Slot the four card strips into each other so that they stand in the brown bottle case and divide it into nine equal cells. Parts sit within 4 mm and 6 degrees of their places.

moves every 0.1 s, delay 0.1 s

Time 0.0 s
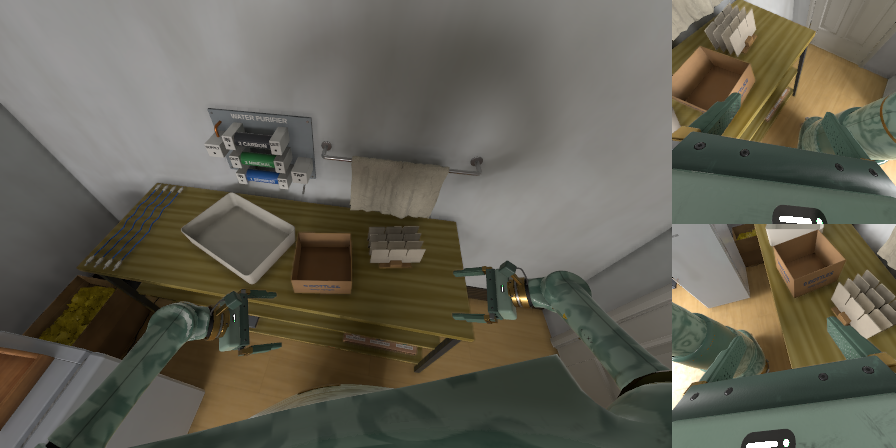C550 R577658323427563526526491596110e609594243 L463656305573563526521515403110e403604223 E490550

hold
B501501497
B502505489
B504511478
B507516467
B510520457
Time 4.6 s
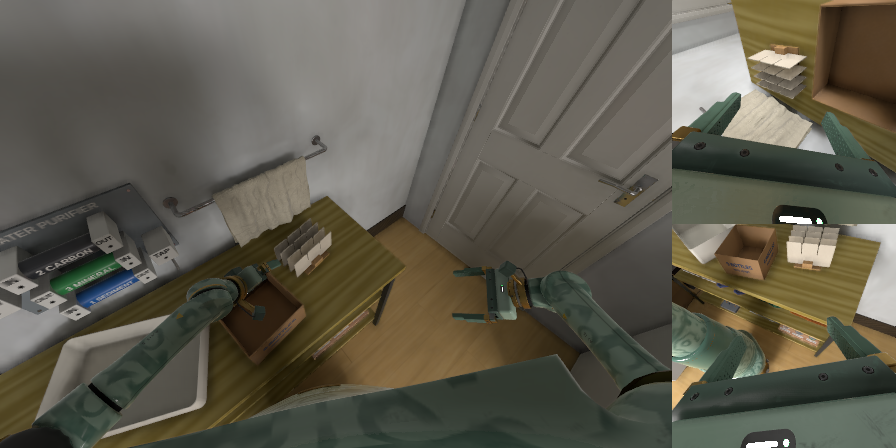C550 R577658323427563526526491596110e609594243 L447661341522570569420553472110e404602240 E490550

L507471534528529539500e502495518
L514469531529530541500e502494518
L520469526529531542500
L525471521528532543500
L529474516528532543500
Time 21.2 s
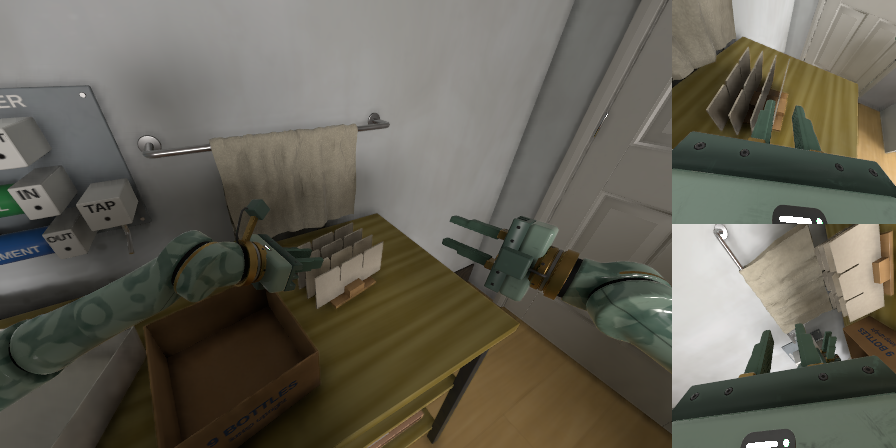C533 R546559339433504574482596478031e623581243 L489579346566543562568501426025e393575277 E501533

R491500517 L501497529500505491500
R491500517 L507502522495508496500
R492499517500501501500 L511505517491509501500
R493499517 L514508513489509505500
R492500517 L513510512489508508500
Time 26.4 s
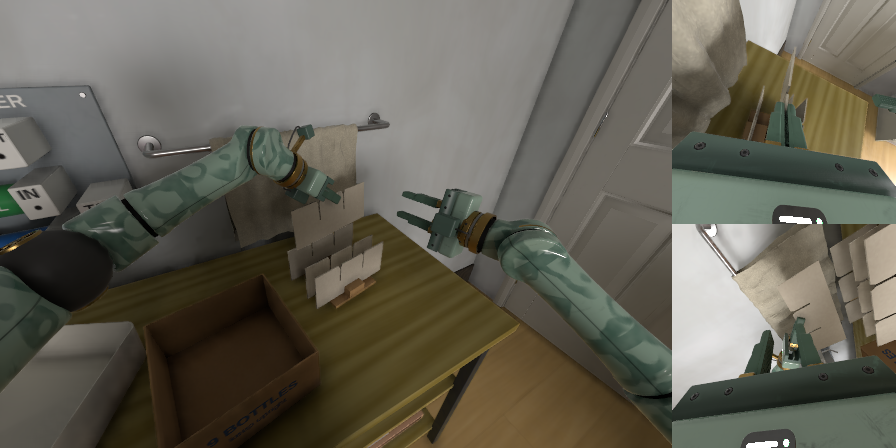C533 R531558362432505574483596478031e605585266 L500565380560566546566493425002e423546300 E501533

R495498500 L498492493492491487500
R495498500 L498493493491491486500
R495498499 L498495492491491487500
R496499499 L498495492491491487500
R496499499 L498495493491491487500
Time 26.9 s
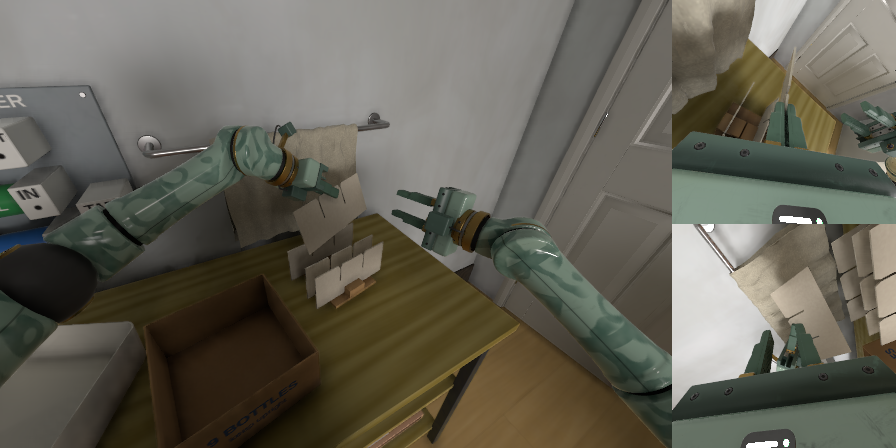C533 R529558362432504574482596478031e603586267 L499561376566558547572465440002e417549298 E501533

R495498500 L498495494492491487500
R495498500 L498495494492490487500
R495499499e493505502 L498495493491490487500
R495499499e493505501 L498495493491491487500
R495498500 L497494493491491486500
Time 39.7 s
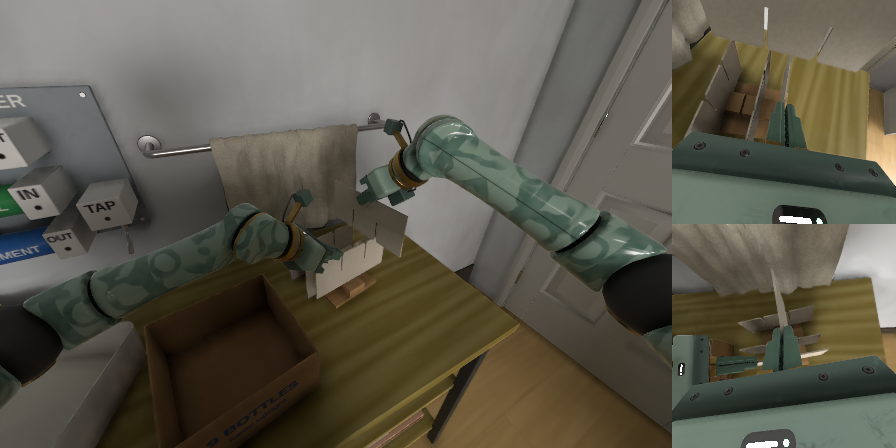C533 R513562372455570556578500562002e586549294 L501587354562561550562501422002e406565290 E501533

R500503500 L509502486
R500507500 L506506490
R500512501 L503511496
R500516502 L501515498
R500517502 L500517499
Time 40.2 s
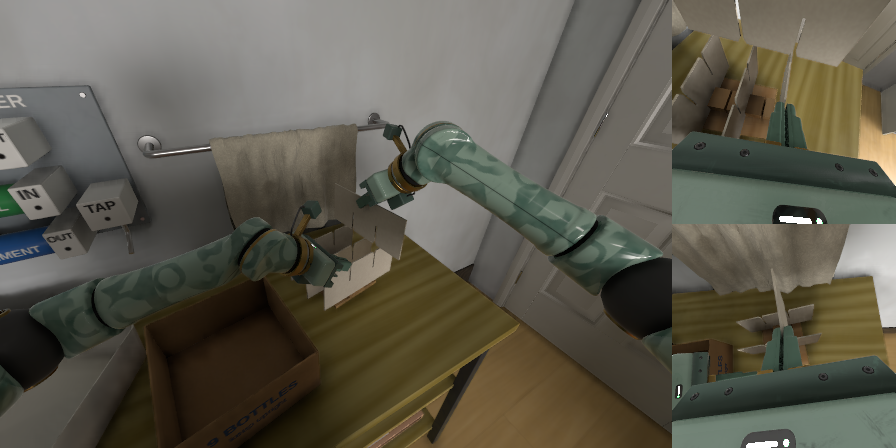C533 R513565373455570556578500562002e586551293 L505590349563560549561501421002e406567290 E501533

R500514501 L500516500
R500509500 L500512500
R500504500 L500508499
R500501499
R500500499
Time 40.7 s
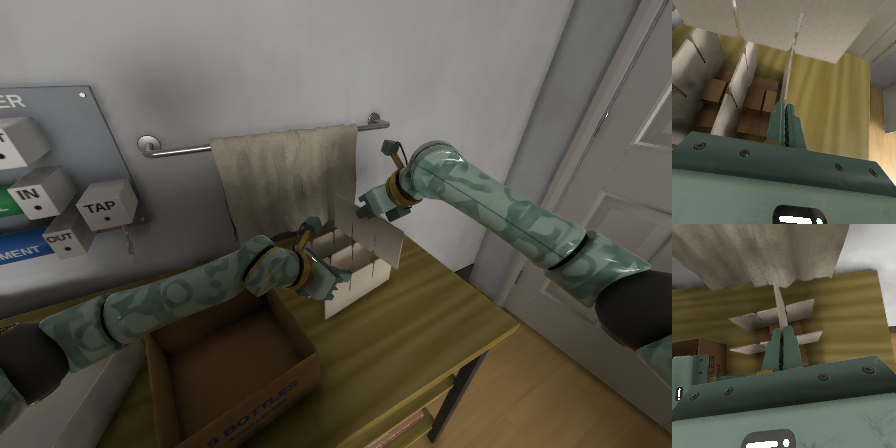C533 R513572374455570556578500562002e585555293 L505597349563560549561500421002e407571288 E501533

L500500500
hold
L500500500500500500510
R501501498 L500499500500500500507
R501504497
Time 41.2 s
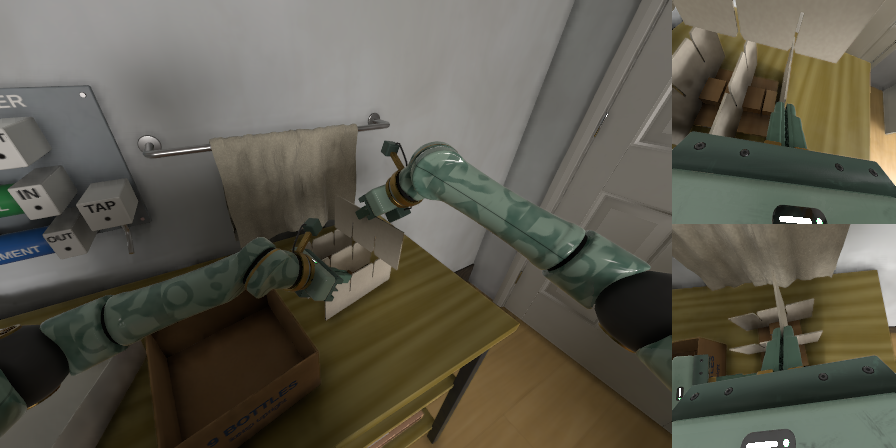C533 R513572373455570556578500562002e586555293 L505598349563559550561500421012e407572288 E501533

R501507497 L500499499
R501510498
R500514499
R500516500
R500518500
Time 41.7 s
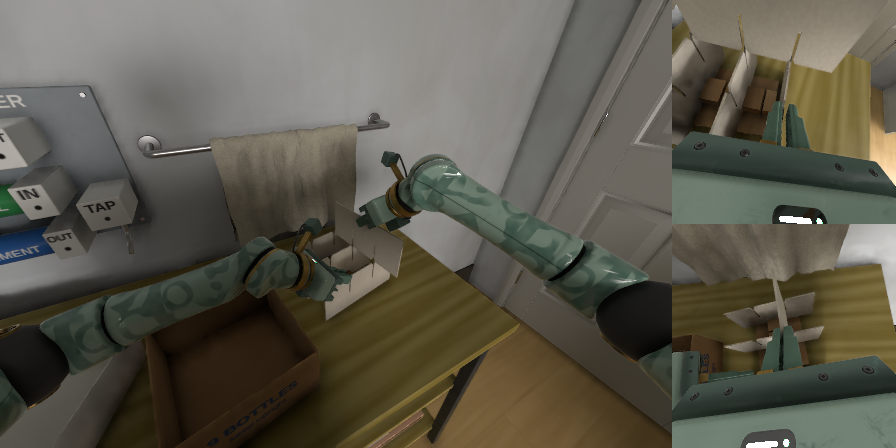C533 R513578373455570556578500562002e586558292 L505597349563559550561500421007e407572288 E501533

R500518499
R500518499501500499500
R500518499
R500518499
R501518499 L500499499500500500518
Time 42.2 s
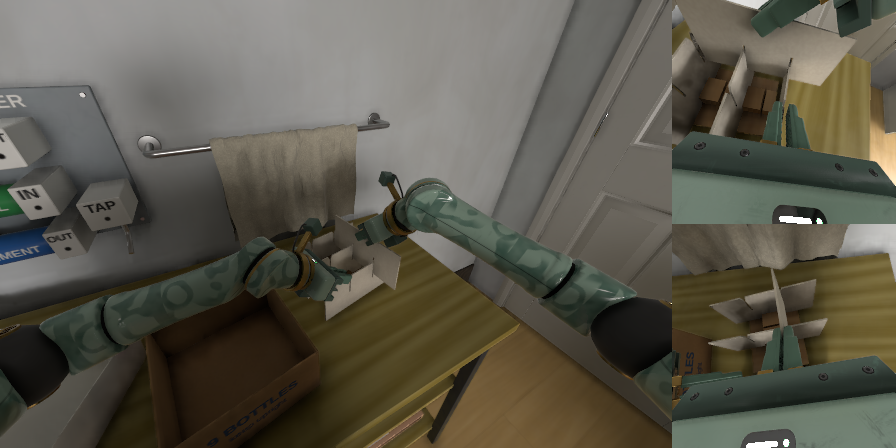C533 R513588373456570556578499563002e587563290 L505597349563559550561500421007e407572288 E501533

R501517500
R500518500
R500518500500500500500 L500500500
R500515499
R500510499
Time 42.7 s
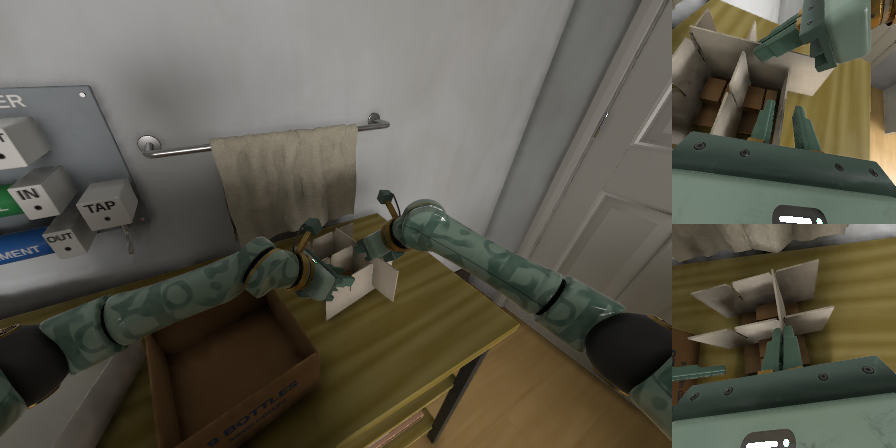C533 R513597373455570556578499563002e586568289 L505598349563560549561500421025e407572288 E501533

R500506499
R500503499
hold
hold
hold
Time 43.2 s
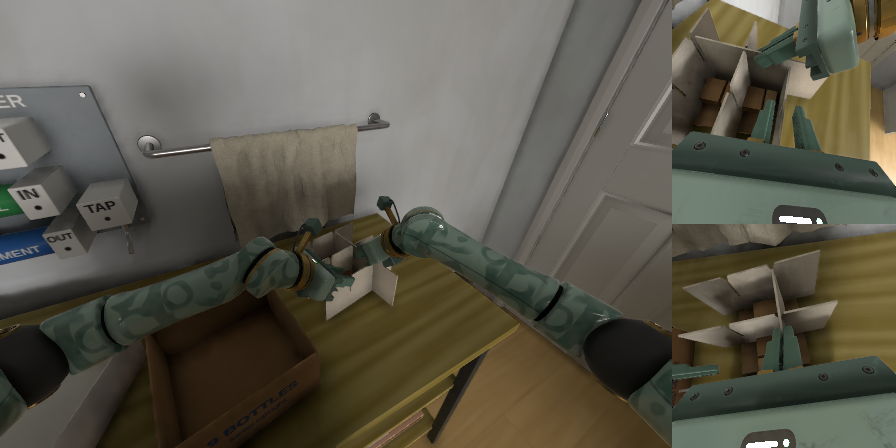C533 R513600373455570556578499563002e586570288 L505598349563559549561500421025e407572288 E501533

R500499500500500500528
hold
hold
hold
R500495499 L500495499
R500488499 L500488499
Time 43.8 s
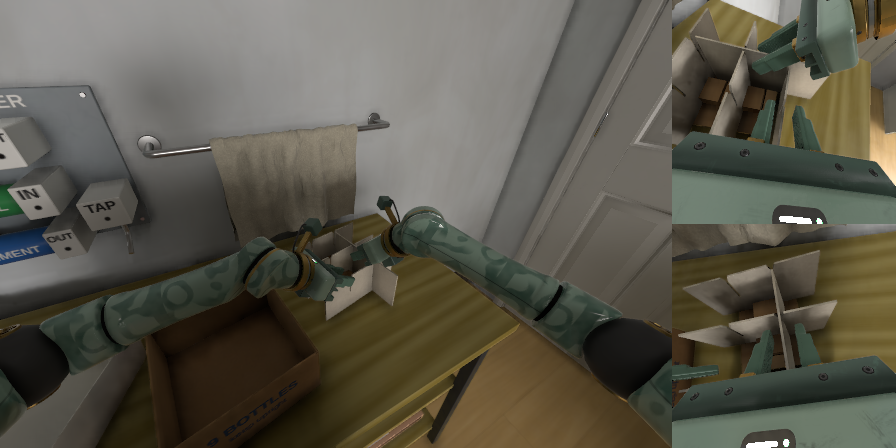C533 R513600373455570556578499563030e586570288 L505598349563559549561500421025e407572288 E501533

R500478499 L500479500
R500469499 L500470500
R500467499499501502500 L498471503
R501474498498502504500 L495480509500500501500
R501482498496503507500 L490491520499500501500
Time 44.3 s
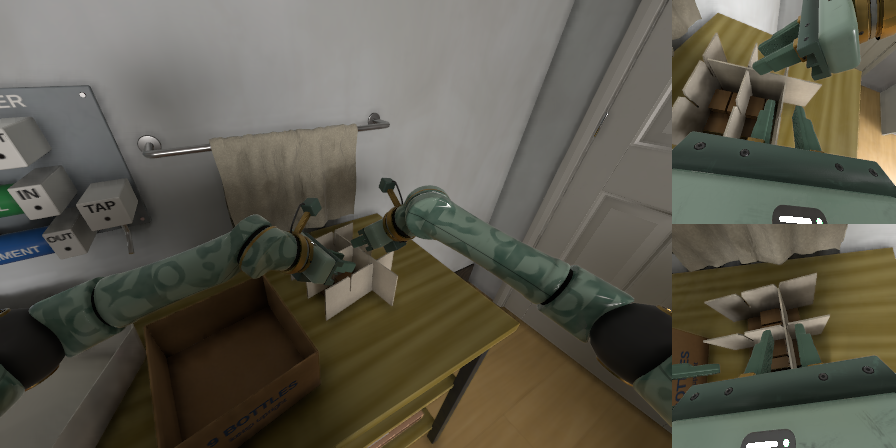C533 R513588373455569556578500562030e587564290 L505586349563559550561501421025e406566290 E501533

R501487497495504511500 L486499530498500502500
R502490497494505514500 L482503537498499502500
R503492496494506515500 L480503540498499502500
R503491496494507515500 L479503542498500503500
R502491495493506515500 L479504541499500503500
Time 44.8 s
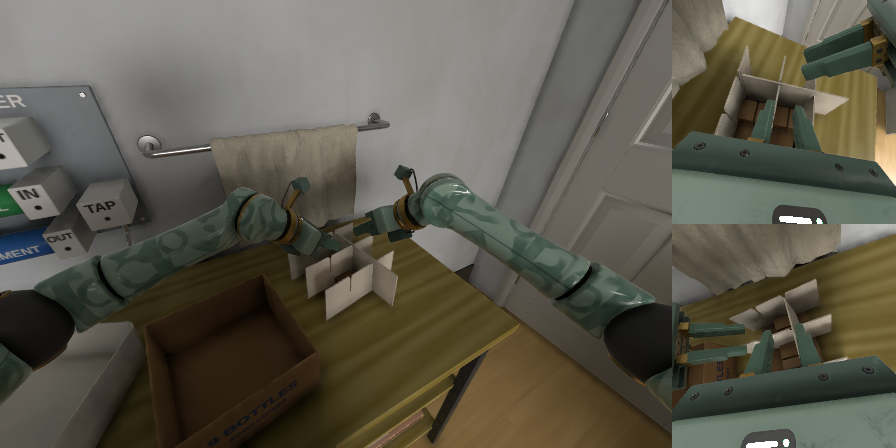C533 R514581371446564554581522554030e590564288 L497586366561563548562500421025e409561293 E501533

R502491496493506514500 L482504536499499502500
R502493497494505512500 L486502528499499502500
R501493497496504510500 L491501518
R501495497497503507500 L495500509
R501497498
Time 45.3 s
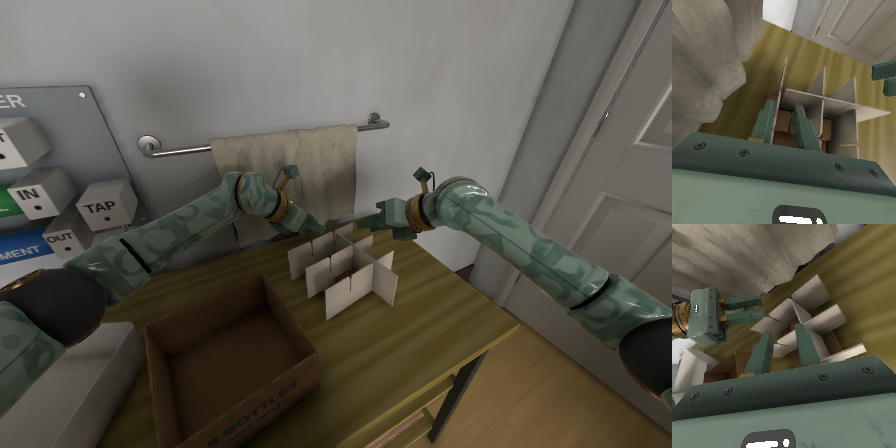C533 R515577369437556554578547542030e594567286 L489588383558567546562500421025e418557297 E501533

L499499501
R500499500500500501500
hold
hold
L502503500
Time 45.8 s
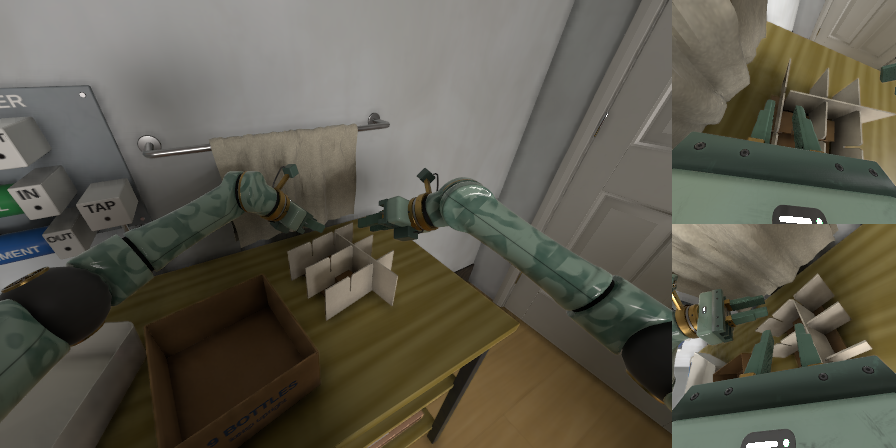C533 R515577369436555554576551540030e594567285 L488588384558567546562500422025e419557297 E501533

L504508501
L506514504499500500500
L508518506
L509521506
L509521506
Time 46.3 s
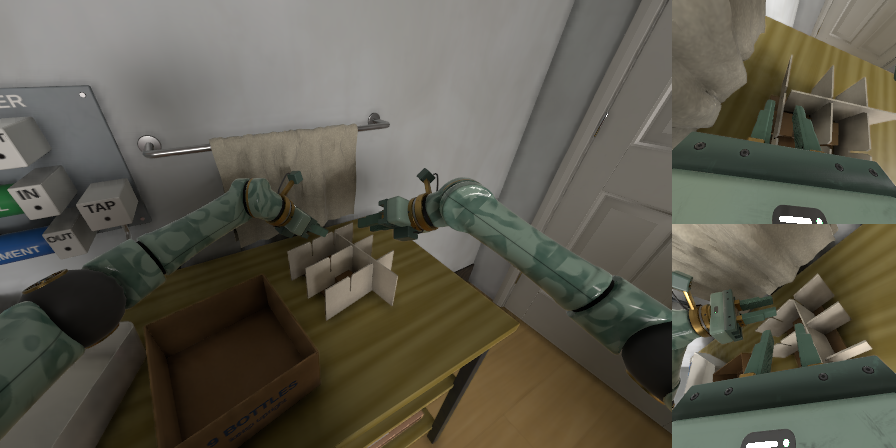C533 R515577369436555554576550540030e594567285 L491593386558567546562500422025e423559298 E501533

L506516505
L504510503500500501500
L502504501
hold
hold
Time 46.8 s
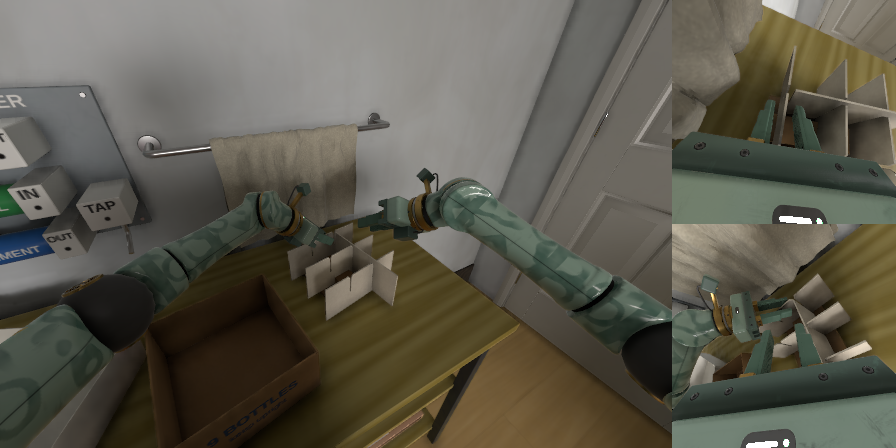C533 R515577369436555554576550540030e594567285 L494601388558568545562500421025e430561298 E501533

L500499499500500500475
hold
hold
hold
hold
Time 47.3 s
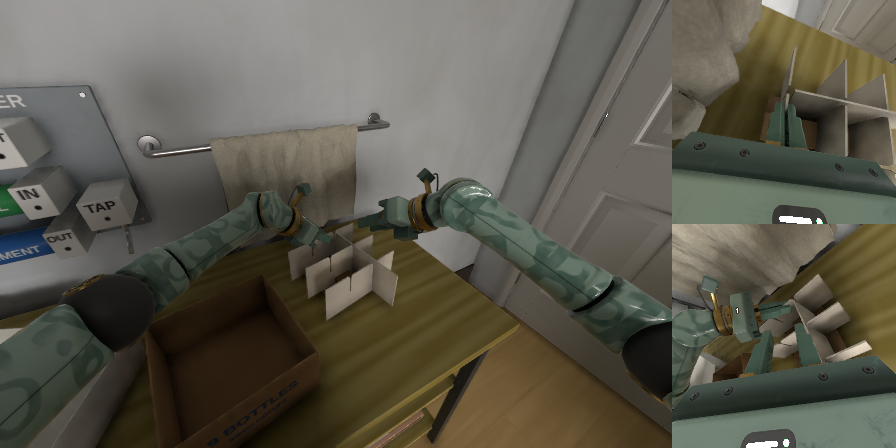C533 R515577369436555554576550540030e594567285 L494601388558568545562500421002e430561298 E501533

hold
R500499499 L500494500
R500498498499501502500 L500487500
R501496498498502504500 L500476499
R502495498497503507500 L500467499
R501493497496504509500 L500460499
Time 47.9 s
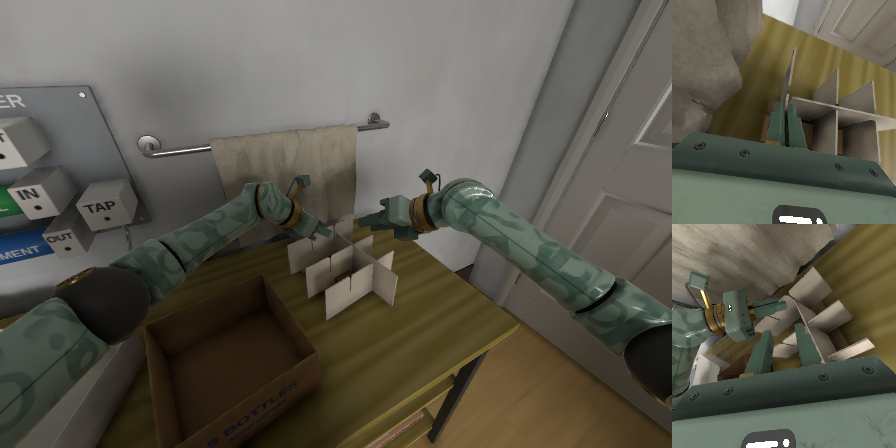C533 R516576369435553554575554538030e595567285 L494594388558568546562500422002e429559299 E501533

R501492496495505511500 L500456499
R502492496495505512500 L500454499500500499500
R503492497495505512500 L500455498499499498500
R502491497495505512500 L500461496497497496500
R502492496494505513500 L500468494496496493500
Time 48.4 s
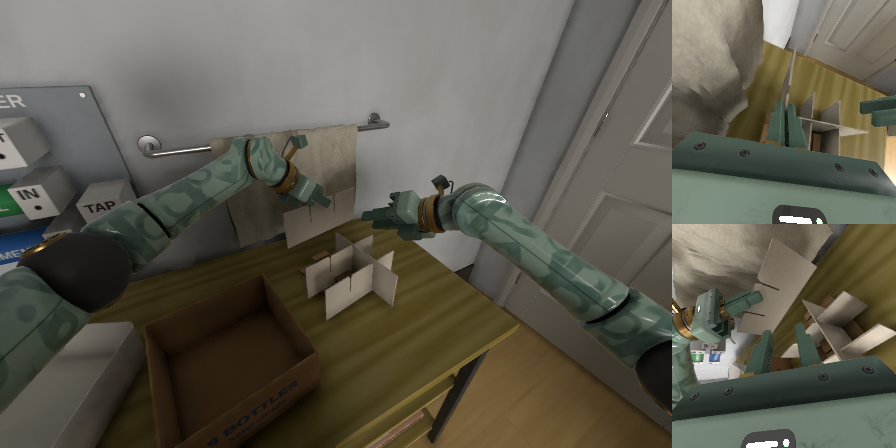C533 R517572368429544556565572526030e597570282 L494571388558567546563498422002e427547300 E501533

R502492496494505513500 L501478493494494491500
R503492497495505512500 L501486491493492489500
R503492497495505512500 L500492490492491487500
R502491497494505513500 L500495490491491487500
R502491497494505513500 L500494491491491487500
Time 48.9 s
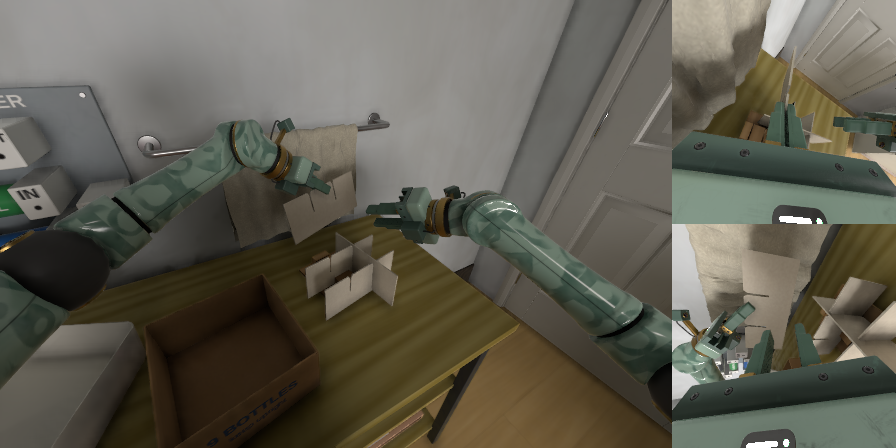C533 R518568366426533558548587512030e600573279 L494563384564561546571476433002e422546299 E501533

R503491497495506512500 L501494490491490487500
R503492497495506512500 L500495490492490486500
R503492497495505513500 L500495490492491487500
R503492497494505513500 L500495490491491487500
R504491497494505512500 L500495490491491487500
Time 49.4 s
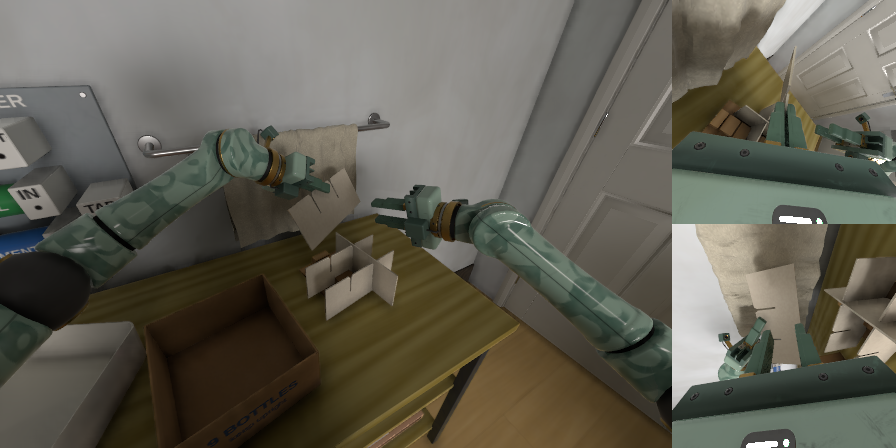C533 R519564365425522563526596498030e601577276 L494560379570553549572449452002e415551297 E501533

R503492497495505512500 L500494490491491487500
R503492497495506512500 L500494491491491486500
R503492497494505513500 L500495491492491487500
R503492497494505513500 L500495491492490487500
R503493497495505512500 L499495490491490487500
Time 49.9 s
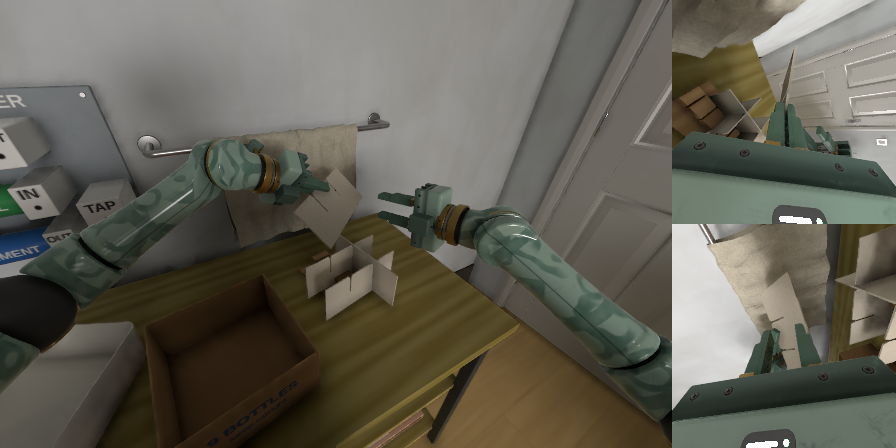C533 R521560364428512568502599486030e602580273 L494557374572544553563427475002e410557294 E501533

R503492497496505511500 L500494490491491487500
R503494498496504509500 L499494491491491487500
R502496498497503507500 L499495491491490486500
R501496498498502504500 L499495491491490487500
R500498499499501502500 L500494491491491487500
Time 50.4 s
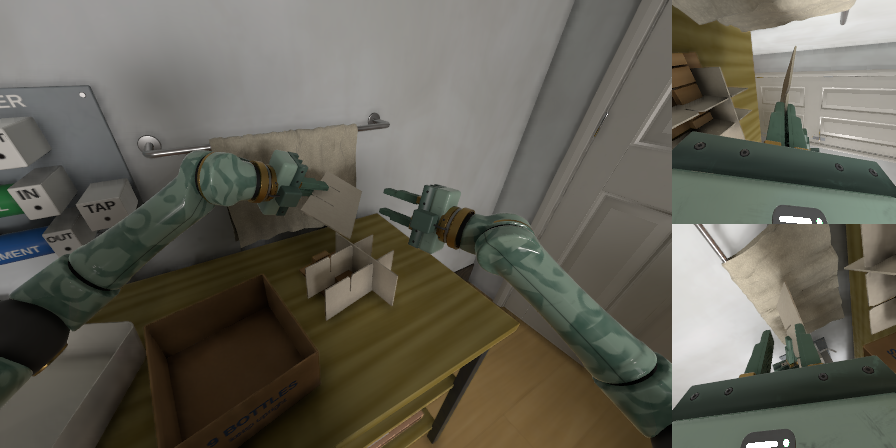C533 R523557362432505573485597479030e600586270 L494555370572535560545411499002e407564291 E501533

L500495491491491487500
L500496491492491487500
R500499499 L499496492493492489500
L499496493494494491500
L500497495496496494500
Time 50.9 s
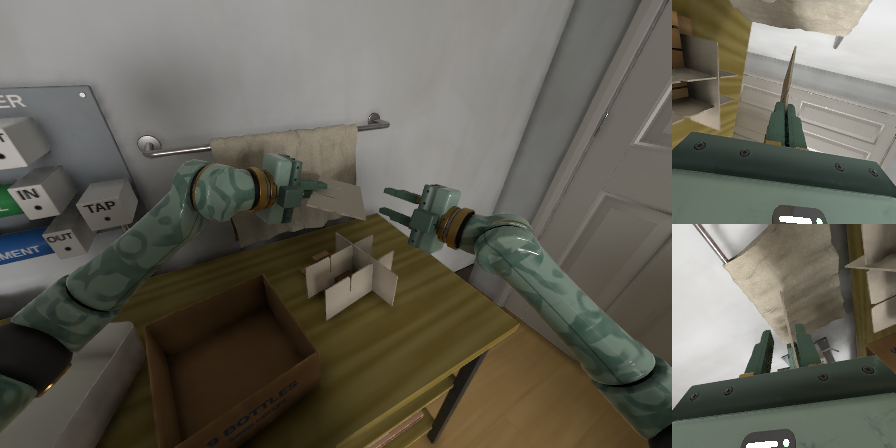C533 R523557362432505573483596478030e599586270 L493552365569529567523404518002e407570288 E501533

L500498497498497497500
hold
hold
hold
R496498500500500501500 L500500500500500499500
R491497500
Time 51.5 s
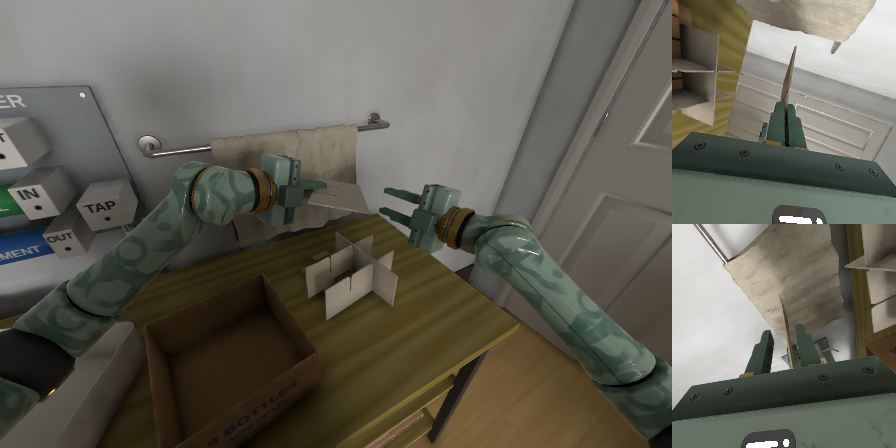C533 R523557362432505573483596478030e599586270 L493552364567528568518404522002e407572288 E501533

R484496501 L500500499500500500500
R479495501
R476495500
R477495500
R482496500
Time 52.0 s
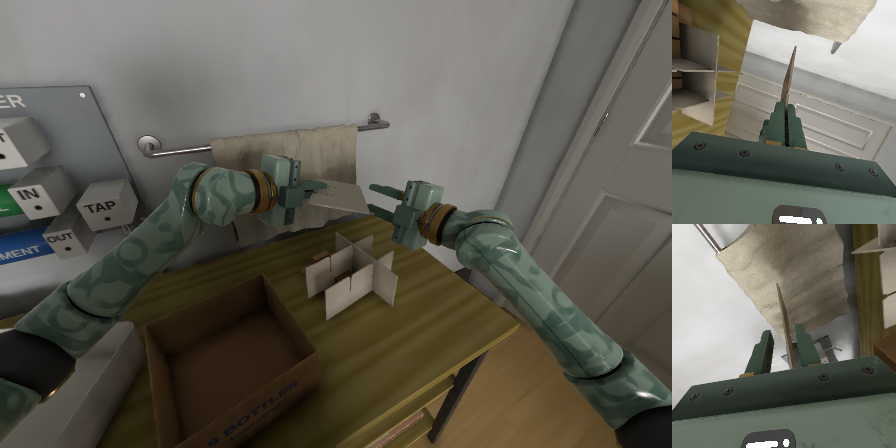C533 R514555363432504573482596478030e592588274 L493552364568528568518404522002e407572288 E501533

R488498500
R494499500
hold
R500499499
R500499499500500500470
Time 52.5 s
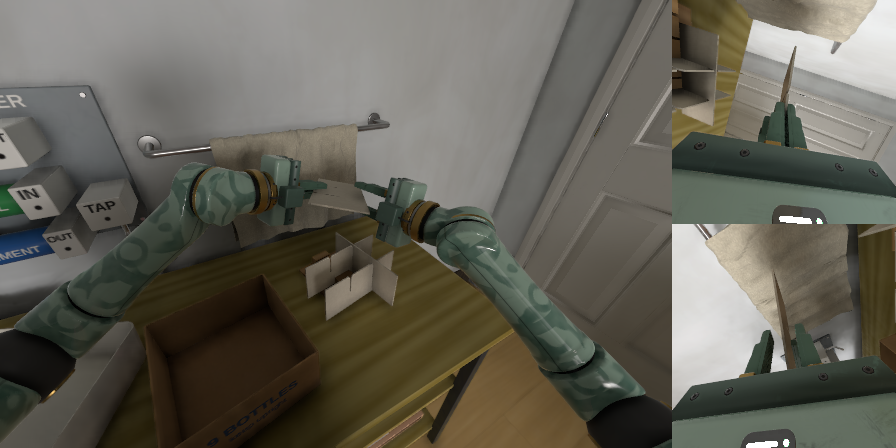C533 R508554364432504573483596479030e587588276 L493552364568528568518404522002e407572288 E501533

hold
hold
hold
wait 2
L500499499500500500523
hold
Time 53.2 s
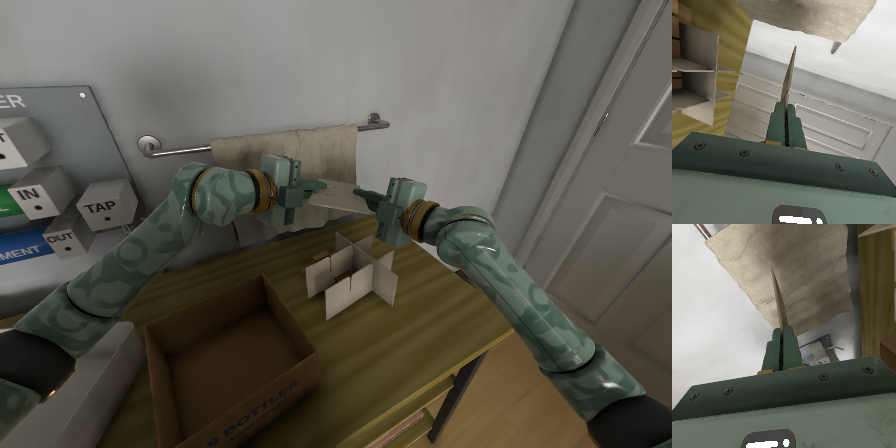C533 R508554363432504573483596478002e587588276 L493552364568528568518404522002e407572288 E501533

hold
R500500499
L496499500
L488497500
L479496501
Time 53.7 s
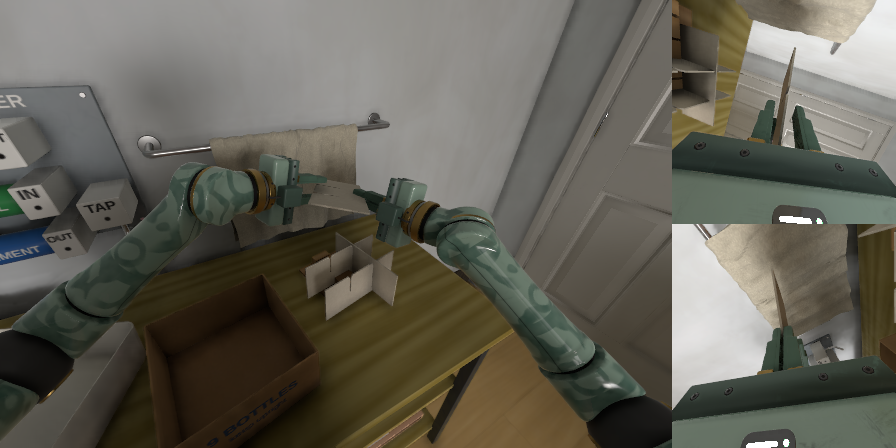C533 R508554363432504573482596478002e587588276 L492552365568528568518404522025e407572288 E501533

L472494501
R500500499501500498500 L473495500501501501500
R499500499502499496500 L482498499502502503500
R498501499503497493500 L490501498504503505500
R497503499504495490500 L494503497506505507500
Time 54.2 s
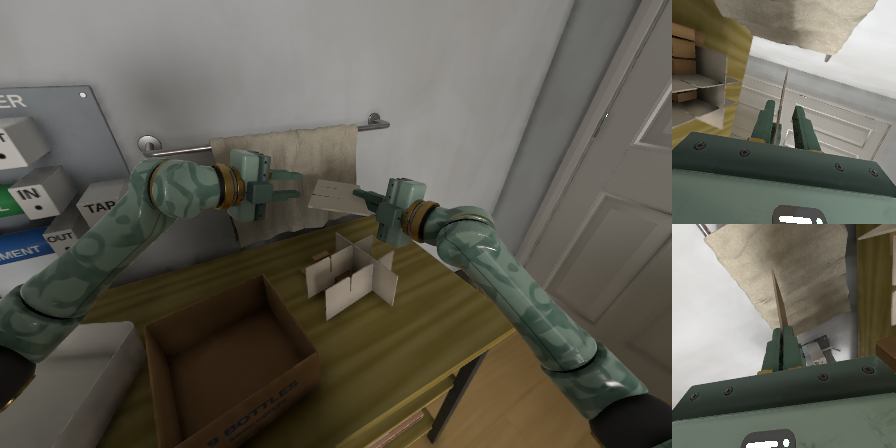C533 R508554363432505573487597480002e587588276 L481550365568529567521404519025e399570284 E501533

R496504498506494487500 L494505496507506509500
R496504498507494486500 L493505496508507510500
R496504498507494485500 L493506495509508511500
R496505498507493484500e506484507 L493506495509508511500
R496505498507493484500 L493506495509507511500
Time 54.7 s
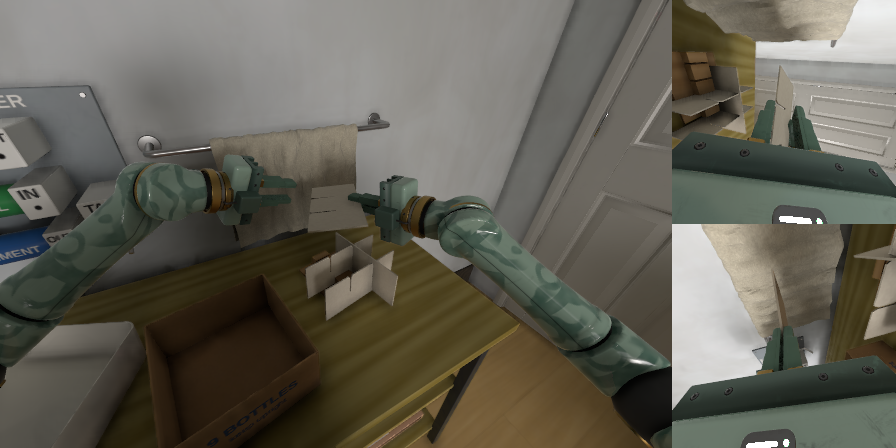C533 R506557363427515566513599491002e593579280 L477553363571531563539408502025e394568281 E501533

R496505498507493484500 L494506494509507511500
R496504498507493484500 L495506493509507511500
R496505498506493484500 L495506492508508511500
R497505498506493485500 L496506491508508512500
R497505498507494485500 L496506490509507511500
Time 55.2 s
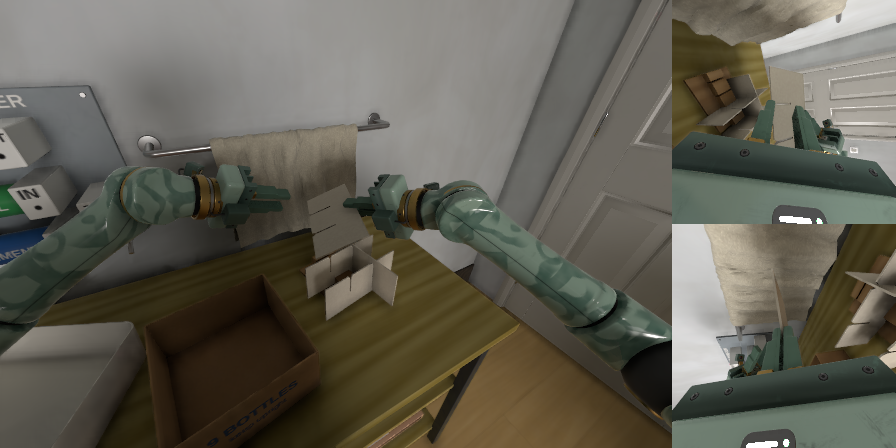C533 R504560362425530559542591507002e594571283 L474557360572536559556419481025e389566279 E501533

R497505498507494484500 L497506490509507511500
R496505498507493484500 L498507489509508511500
R497505499507493485500 L498506488509508511500
R497505498507493485500 L499506487508507511500
R497505498507494484500 L500506487508507511500
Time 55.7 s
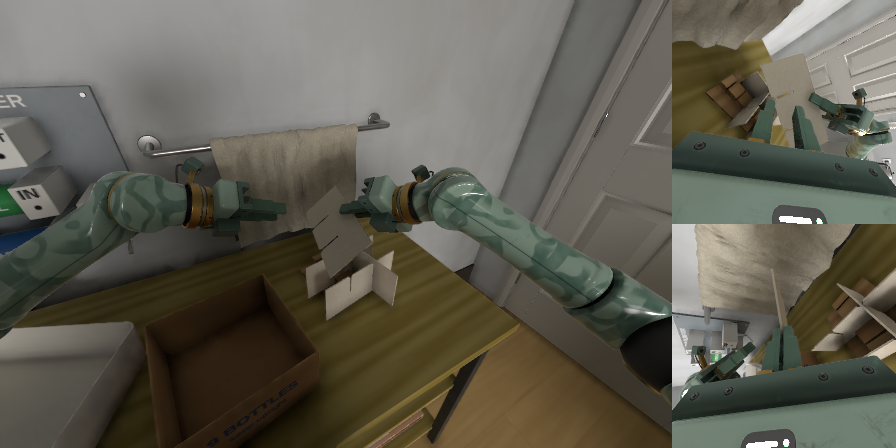C533 R502563362429543555563573525002e593565287 L472561354572541555567437460025e385564276 E501533

R497505498507494484500 L500506486509507511500
R497505499507493484500 L501506485509508511500
R497504499507493485500 L501506484509508511500
R498505499507494485500 L503506483508508511500
R498505499507494485500 L503506482508507511500
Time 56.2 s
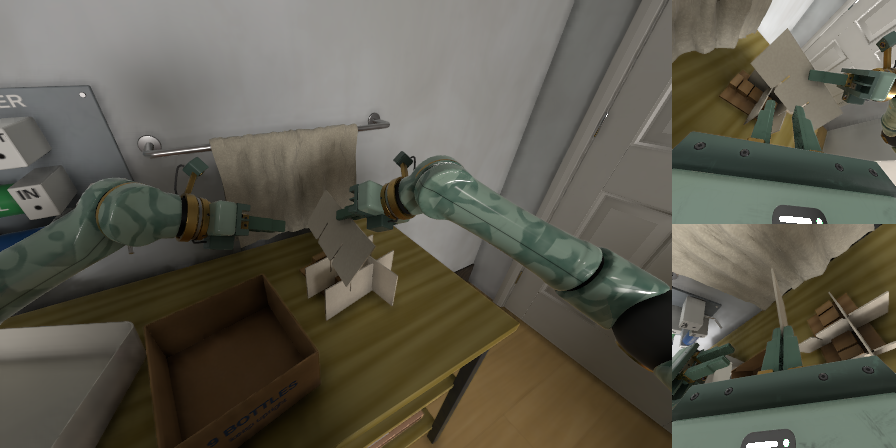C533 R501566362437556553577548541002e590559290 L473564346571547553570459442025e382561273 E501533

R498504499507493484500 L503506482509507511500
R498505499507493484500 L503507482509507511500
R498505499507494485500 L504506482508508511500
R498505499507494485500 L504506481508508511500
R498503500506494486500 L504505482508507510500
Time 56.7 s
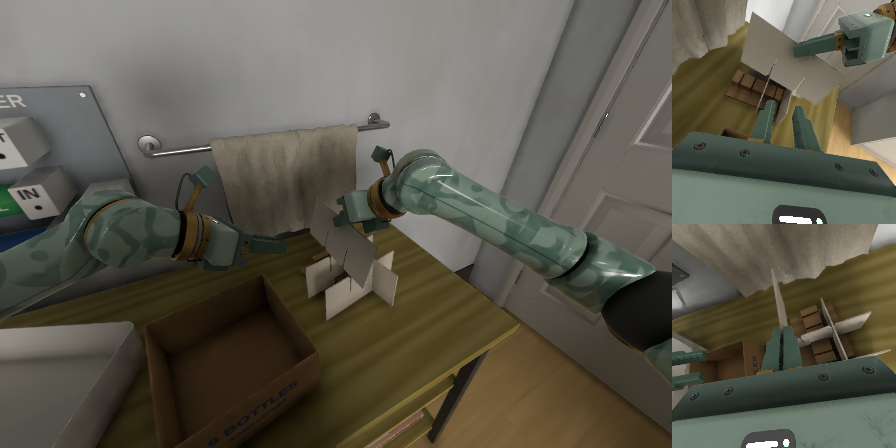C533 R500570361448566554581519555002e587554292 L475568337568553551567484428025e379559271 E501533

R498503499505495488500 L503505485507505509500
R499502499504496491500 L503504489505504507500
R500501499503498494500 L502502492503503504500
R500500500501499497500
L500500498
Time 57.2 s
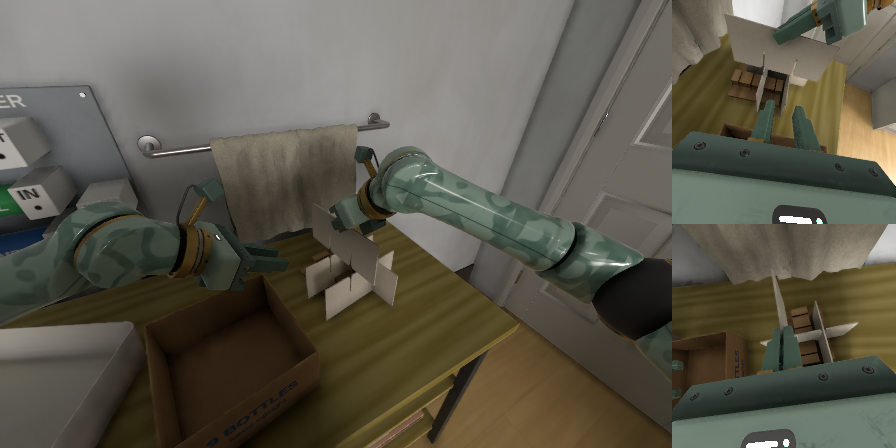C533 R499571362456570556579500562002e583551294 L476570331565556551562500422025e378557270 E501533

hold
R500499499
hold
R500501499501500500500
R500504499
R500508498
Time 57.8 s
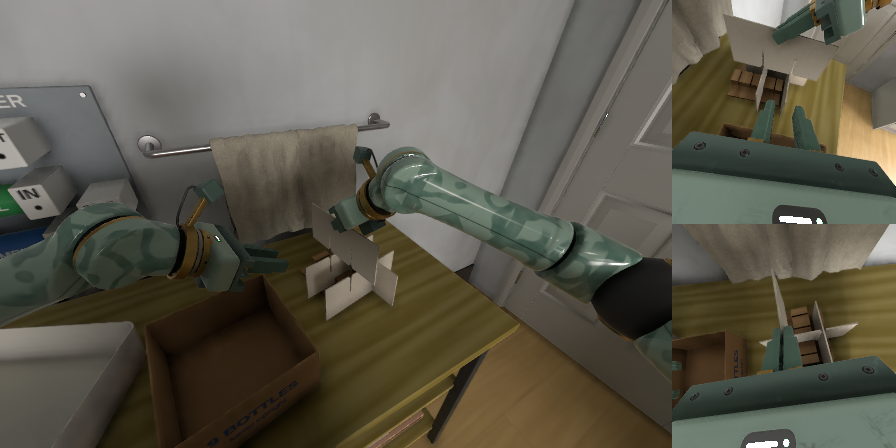C533 R499572362456570556578499562002e583551294 L476570331565556551562499422025e378557270 E501533

R500510498
R500513499
R500516500
R500518500
R500518500
